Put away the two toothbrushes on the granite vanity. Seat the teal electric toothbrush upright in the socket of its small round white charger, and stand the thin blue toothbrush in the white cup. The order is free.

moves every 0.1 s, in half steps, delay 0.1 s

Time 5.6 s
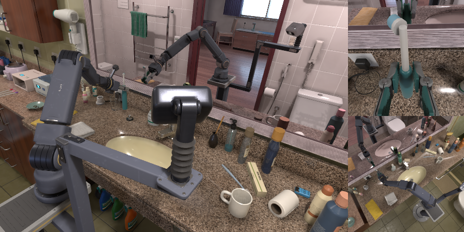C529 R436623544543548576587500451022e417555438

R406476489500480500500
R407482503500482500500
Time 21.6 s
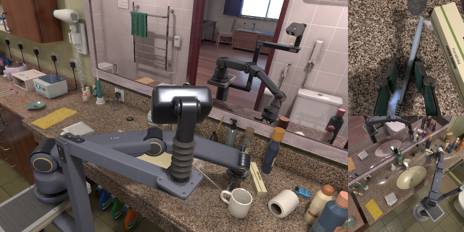C529 R578663421518582555595500469023e495599387

hold
hold
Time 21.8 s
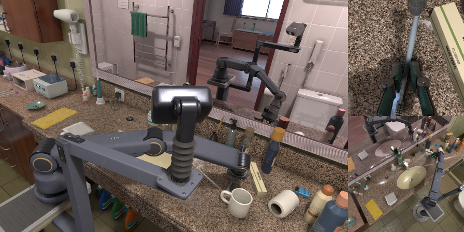C529 R578663421518582555595500469011e495599387

hold
hold
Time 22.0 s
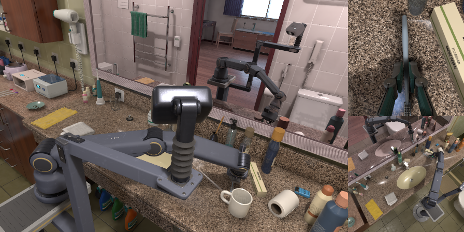C529 R578663421518582555595500469010e495599387

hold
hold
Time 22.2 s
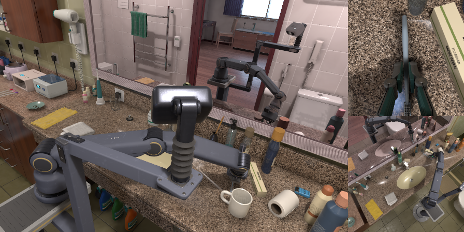C529 R578663421518582555595500469010e495599387

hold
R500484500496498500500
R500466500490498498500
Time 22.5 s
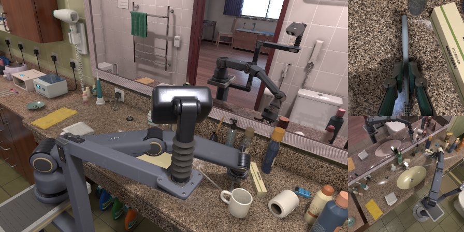C529 R578662421518582554595500469010e495599388

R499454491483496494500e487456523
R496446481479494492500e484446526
